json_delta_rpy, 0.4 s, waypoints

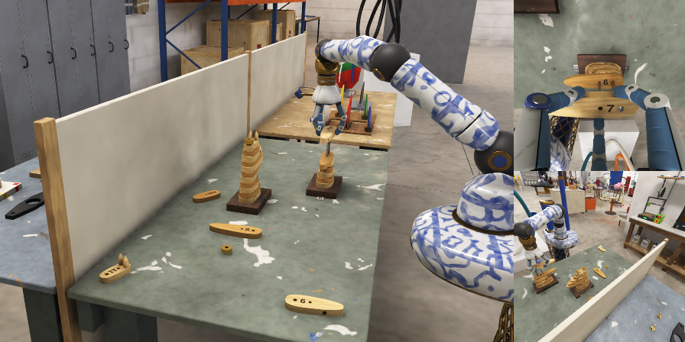R 515 -341 212, -6 -1 -100, -50 -87 4, 52, tips 0 -33 145, 29 16 146, -31 17 147. Base. Camera 310 1185 627, 26 -90 -35, -96 -28 3

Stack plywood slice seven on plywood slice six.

{"arm": {"position": {"x": -1.0, "y": 0.8, "z": -5.0}, "grip": 0.26, "thumb": {"thumb_x": 0.0, "thumb_y": 4.0, "thumb_z": -0.6}, "index": {"index_x": -9.3, "index_y": 0.3, "index_z": -1.5}, "middle": {"middle_x": 15.0, "middle_y": -7.6, "middle_z": -4.5}}}
